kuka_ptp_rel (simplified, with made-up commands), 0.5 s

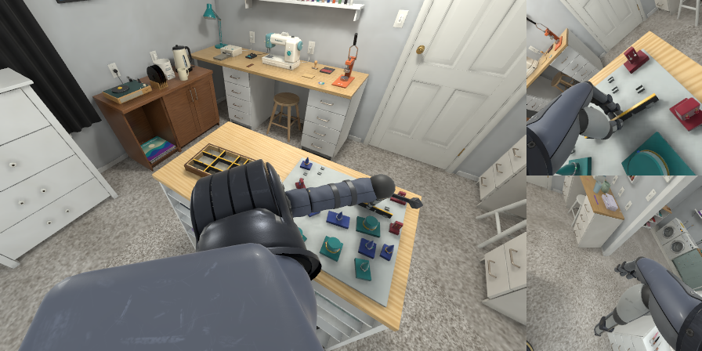R joints 103 39 -74 116 -107 98 -106, 496 -113 1293, 0 0 -100, 100 0 0, 96, tips 15 -12 123, 21 106 124, 4 106 125, -13 107 122, -28 104 102. L joints 14 33 -6 86 5 -74 52, 549 464 893, 0 0 -100, -69 -73 0, 0, tips 15 -38 124, 24 -53 126, 7 -53 126, -10 -40 61, -21 -40 55. Torso joints 828. Base. Head 79 46. Camera 65 79 1540, 13 68 -72, 98 -19 0

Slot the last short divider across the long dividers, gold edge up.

R: PTP_REL {A1 0.05, A2 -0.08, A3 0.01, A4 0.04, A5 0.02, A6 0.08, A7 0.10}
L: PTP_REL {A1 -8.20, A2 6.94, A3 7.96, A4 12.65, A5 6.45, A6 -6.98, A7 -0.07}
L: GRIP(0.0)
L: SET_ring({ring_x 0.0, ring_y -0.4, ring_z -1.0})
L: SET_little({little_x -0.3, little_y -0.6, little_z -1.0})
